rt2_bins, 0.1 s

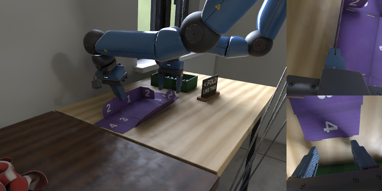R 484 -167 743, 0 1 -100, 100 -6 0, 70. L 578 84 768, -14 -46 -88, -99 12 9, 1. Base. Camera 155 820 1061, 39 -86 -32, -90 -43 3

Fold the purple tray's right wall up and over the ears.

0 128 128 125 128 128 128 64 128 128 128 128 128 128 254 128 128 128
